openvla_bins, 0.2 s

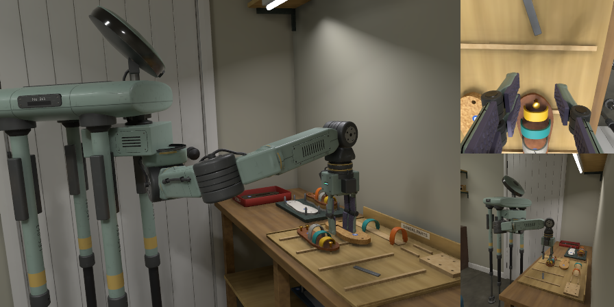R 295 193 1033, 5 99 14, -94 10 -32, 40. Base. Camera 1259, -6 -99 -15

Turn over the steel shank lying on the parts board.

144 142 100 127 101 124 85 128 128 128
